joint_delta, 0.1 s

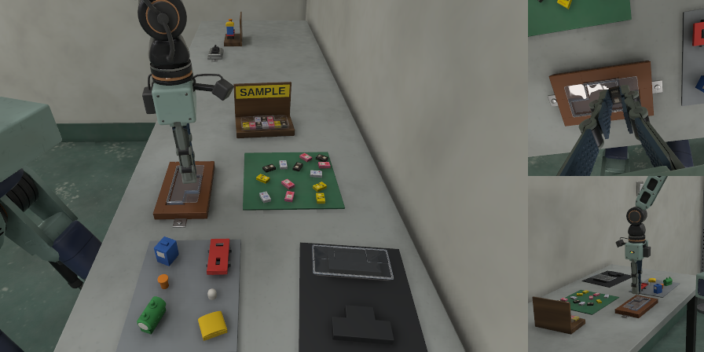R joints -25 24 5 127 -4 28 7, 360 185 872, 1 1 -100, 44 -90 -1, 15. Torso joints 350. Camera 661 -300 1272, -24 76 -60, 95 30 0

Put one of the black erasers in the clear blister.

R513490486548502465508497
